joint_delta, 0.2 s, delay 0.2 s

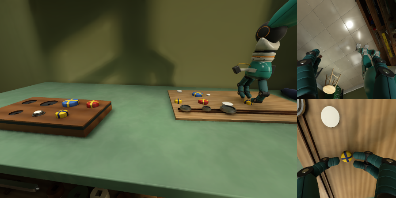R joints 65 124 -93 99 121 -45 26, 257 -646 23, 0 -1 -100, 67 -74 1, 29, tips 0 -24 129, 12 23 131, -12 23 130. L joints -43 96 101 119 -61 115 -48, 272 425 312, -1 1 -100, 12 -99 -1, 126, tips 0 75 145, 12 -74 147, -12 -74 147. Torso joints 411. Base. Head -40 21. Camera 171 -60 199, 71 -60 -36, -64 -77 0

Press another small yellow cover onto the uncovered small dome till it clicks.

R494486492496499517502489t500506500i500495500m500495500
